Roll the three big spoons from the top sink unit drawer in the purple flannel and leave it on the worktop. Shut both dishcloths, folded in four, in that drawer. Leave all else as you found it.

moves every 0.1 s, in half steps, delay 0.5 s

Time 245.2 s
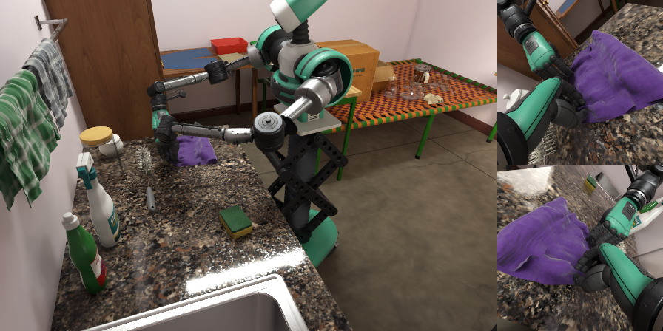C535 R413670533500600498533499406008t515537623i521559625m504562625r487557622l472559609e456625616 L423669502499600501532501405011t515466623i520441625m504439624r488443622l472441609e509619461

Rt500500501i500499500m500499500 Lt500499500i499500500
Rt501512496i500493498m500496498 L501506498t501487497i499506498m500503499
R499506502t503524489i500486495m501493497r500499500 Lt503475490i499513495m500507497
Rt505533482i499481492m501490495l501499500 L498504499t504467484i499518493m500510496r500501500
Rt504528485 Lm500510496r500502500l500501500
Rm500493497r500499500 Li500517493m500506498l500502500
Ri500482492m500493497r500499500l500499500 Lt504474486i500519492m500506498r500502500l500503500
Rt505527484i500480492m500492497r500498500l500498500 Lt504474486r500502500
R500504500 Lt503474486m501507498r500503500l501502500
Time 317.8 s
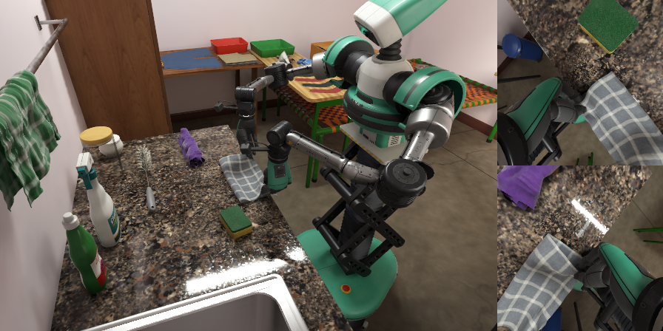C535 R492664501522575437476567570000t514543624i522549625m503548626r487547621l472549609e524620589 L508664455478575563476433570000t516456624i522448626m507452625r487453621l473451610e585621401

R496506507 L501506498502500501500
R495506506 L502506496
R496504504 L502504496
R498502504
hold
hold
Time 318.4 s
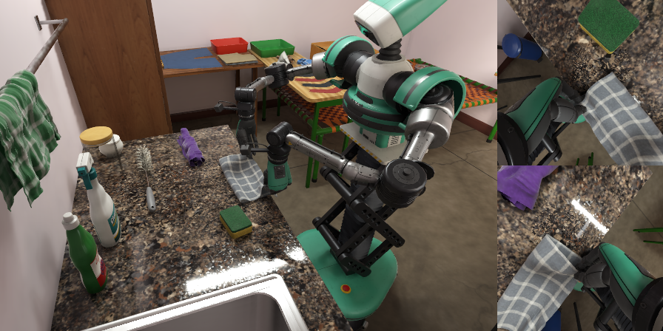C535 R492664502522575437476567570000t514543624i522549625m503548626r487547621l472549609e525620590 L508664455478575563476433570000t516456624i522448626m507452625r487453621l473451610e585621401

Rt506537478 Lt504466480i496524488
Rt504526486i497486493m502495496r500505501l499505500 Lt503477488i497516493m498504497r500496501l499495500
Rt502503497i499502499m501509499r499514501l498513501 Lt500499497i498499498m498492500r500489501l498485501
Rt500485500i500514500m500514500r499517500l499520501 Lt500515501i499488500m499486501r500485501l498483500
Rt500483501i499517501m500518501r501512500l500514500 Lt501519502i502485500m499483501r501489500l500487500
Rt501482501i498517499m500514500r501509499l501507499 Lt500520502i501487499m499483501r501492499l501494499
Rt500492501i498508500m501507500l501503499 Lt500509501i501495499m499492500r500494499l502496499
